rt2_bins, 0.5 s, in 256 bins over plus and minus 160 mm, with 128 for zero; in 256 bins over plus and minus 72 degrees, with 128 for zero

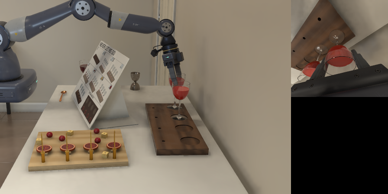R 790 -60 962, 25 -21 -95, 43 90 -9, 68. Base. Camera 536 -1471 1348, 8 95 -31, 100 -8 3

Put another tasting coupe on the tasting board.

0 129 130 127 130 127 128 128 128 128 128
